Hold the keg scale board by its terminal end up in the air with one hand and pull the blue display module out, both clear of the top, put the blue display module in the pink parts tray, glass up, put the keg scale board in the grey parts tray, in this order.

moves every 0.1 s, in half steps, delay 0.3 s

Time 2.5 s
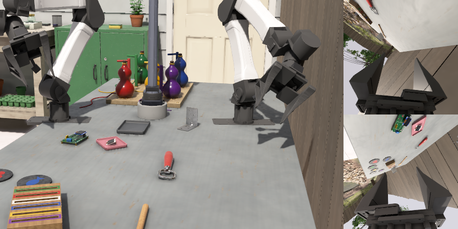C515 R408564566549560436587474542075 L563576536463547420582557495075

hold
R504504499504502501500
R508508494511504503500
R518518490527508507500
R532528484543514510500
R542536479554520513500
R543538475560524516500
R543540472564524517500
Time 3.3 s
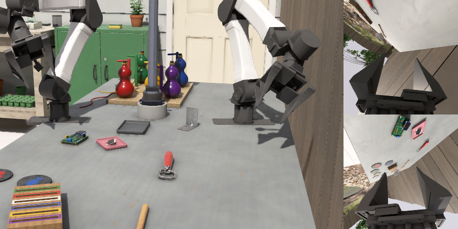C515 R411566565545568442589472536075 L563576536463547420582557495075

R546540472567524517500
R546542475567524517500
R545544479568524518500
R542548482570522517500
R542548485568522516500
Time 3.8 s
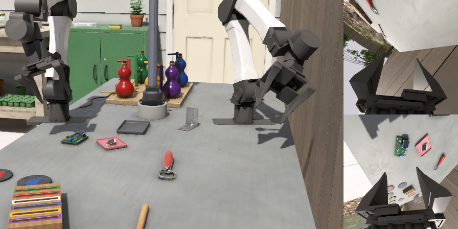C515 R421576559527593477596473502075 L563576536463547420582557495075

R537546488561520514500
R530542492551518513500
R520532497538514512500
R511522500526510508500
R506512500516504504500
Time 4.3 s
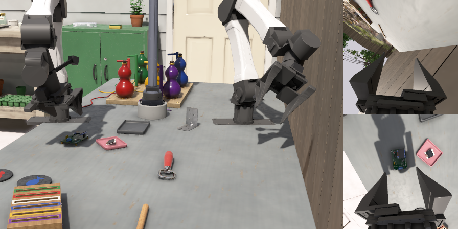C515 R431587555515596524596491475075 L563576536463547420582557495075

hold
hold
hold
R500510503503500500495
R499520504506500500500
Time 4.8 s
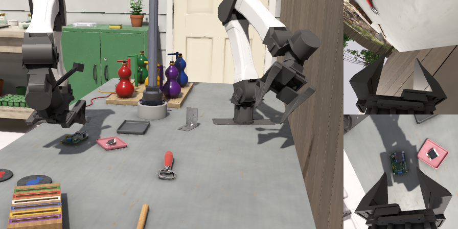C515 R433591554513592538595500469075 L563576536463547420582557495075

R499532507508500500500
R497540509510498501500
R496548507511498500500
R494548506511500500500
R496542507
R497534506
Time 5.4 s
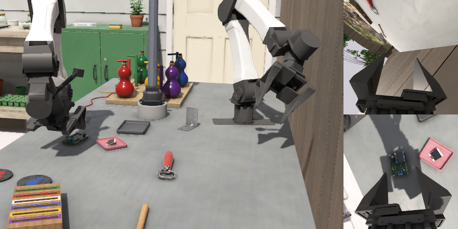C515 R432595555513590542595501469070 L563576536463547420582557495075

R497524503
R499518501
R499512501
hold
hold
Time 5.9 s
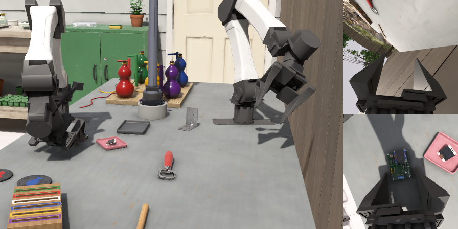C515 R432604556512588546595503469070 L563576536463547420582557495075

hold
R499504501500500500460 L489496506499504496500
R499504501500500500460 L472490512496508490500
R497504500501500499460 L444480524493514479500
R499504501501500499490 L416472533488520469500
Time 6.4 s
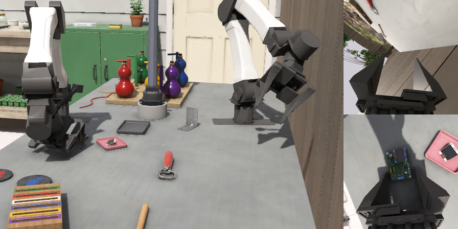C515 R432605556512588546595503469069 L563576536462547420582557495075

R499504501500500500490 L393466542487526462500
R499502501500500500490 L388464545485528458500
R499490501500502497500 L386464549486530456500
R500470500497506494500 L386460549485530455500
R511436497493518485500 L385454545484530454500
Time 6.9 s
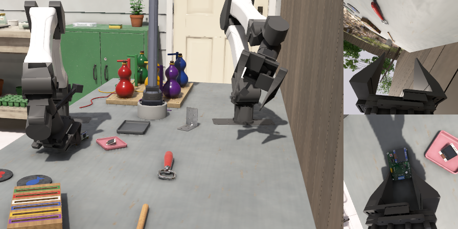C515 R432605556513588546595502469049 L546569542460548422590537477075

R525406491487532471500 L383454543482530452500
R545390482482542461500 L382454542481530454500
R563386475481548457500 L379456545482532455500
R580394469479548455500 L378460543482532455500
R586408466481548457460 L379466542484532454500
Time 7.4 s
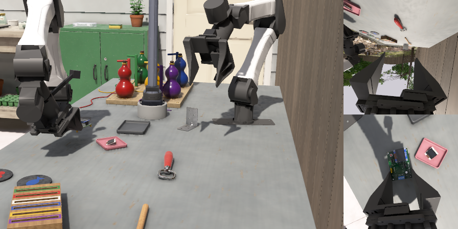C515 R434593554529588537589489456050 L518560553460553425588500453075

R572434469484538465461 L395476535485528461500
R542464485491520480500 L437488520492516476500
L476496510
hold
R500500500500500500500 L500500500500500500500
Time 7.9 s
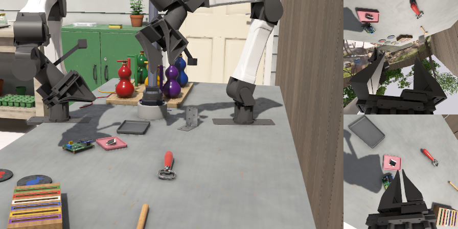C515 R451573547564576507561456434000 L491552561460556427569467436075

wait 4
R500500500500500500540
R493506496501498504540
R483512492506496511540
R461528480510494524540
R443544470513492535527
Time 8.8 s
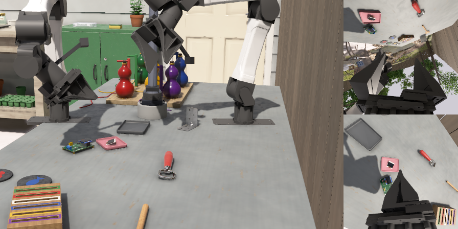C515 R452572547565576506559455433008 L490552562461557428568465436075

R431560465519492543500
R433566466521490545500
R446564473519492541500
R460558481516492535500
R473544491512496525500
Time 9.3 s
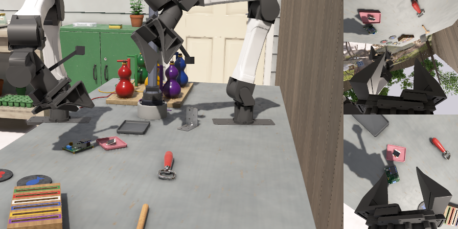C515 R444578543551585514568470433075 L490552562461557428568465436075

R489528497506496517500
R497514503504498510500
hold
hold
hold
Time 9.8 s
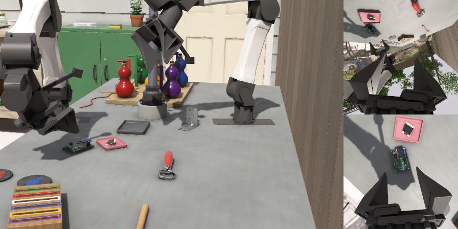C515 R434591538524593528577500436075 L490552562461557428568465436075

R503516503504500499495
R506528506508500494500
R512544511513498490500
R512554514515498487500
R509554514513498490500
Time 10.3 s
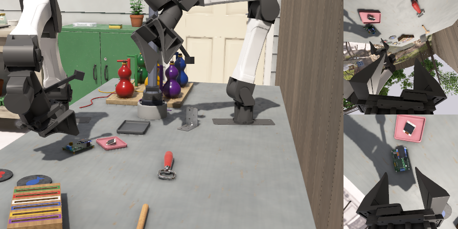C515 R434593538523593530577502436070 L490552562461557428568465436075

R504546510
R501534504
R499522501
R499514501
hold
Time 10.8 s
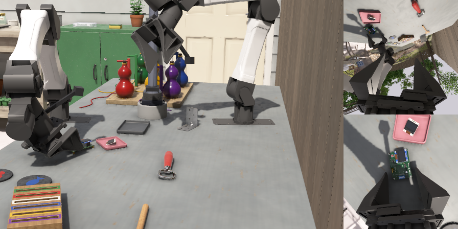C515 R436603541528588537578502437070 L490552562461557428568465436075

R499508501
hold
R500508503503500500460
R500508503503500500460 L497498503
R499508501501502499460 L493496504499502499500
R499508501501502499460 L487490507497504494500
R501508501501500499490 L482486510497504492500
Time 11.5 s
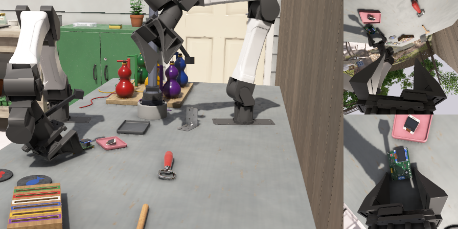C515 R436605541528588537578502437055 L490552562461557428568465435075

R501508501503500500490 L478484512497506492500
R497506500500500500490 L476486513497506492500
R499494499499502499500 L472488512496506490500
R503476500497502494500 L469488512496506490500
R508442500490506485500 L468490508496506490500
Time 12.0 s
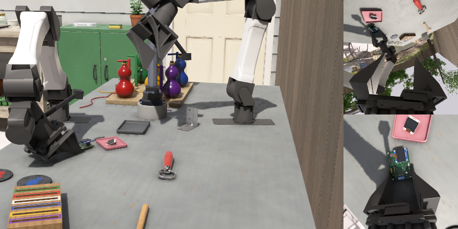C515 R436605541529588538577502437049 L486549564461558428564461434075

R517408500481512474500 L468492505496506490500
R533386501474518467500 L466498501494508489500
R548380505471520461500 L467502496496508487500
R565390513472518460500 L471508489497508489500
R574406515474518461500 L476510485496506490500
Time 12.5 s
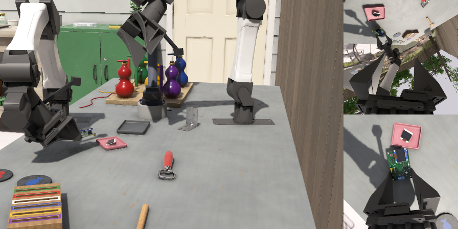C515 R438594540540587529573488433049 L479547566462558428558455432075

R575428517478516465500 L481512488497506492500
R571444518481512471500 L486512486497504494500
R553462517488508480500 L491508486499502496500
R536476512493506487500 L493506490
R519486507 L494504494499502499500
